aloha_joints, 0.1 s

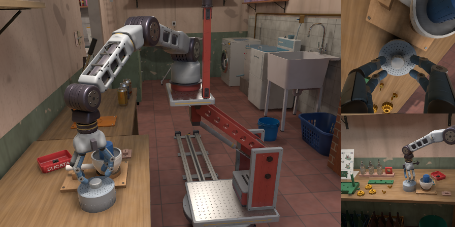R joints -60 68 52 0 60 -148, 586 653 103, 0 0 -100, -88 -47 0, 52, tips 19 -34 147, 18 34 146, -18 34 147, -18 -34 147. Torso joints 529. Camera 391 1418 577, -6 -93 -35, -100 8 -3
[-1.050, 1.194, 0.901, 0.001, 1.051, -2.580, 0.41, 0.019, -0.034, 0.147, 0.018, 0.034, 0.146, -0.018, 0.034, 0.147, -0.018, -0.034, 0.147, 0.529]

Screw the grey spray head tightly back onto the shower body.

[-1.051, 1.202, 0.900, 0.001, 1.038, -2.580, 0.42, 0.018, -0.034, 0.147, 0.018, 0.034, 0.147, -0.018, 0.034, 0.147, -0.018, -0.035, 0.147, 0.529]
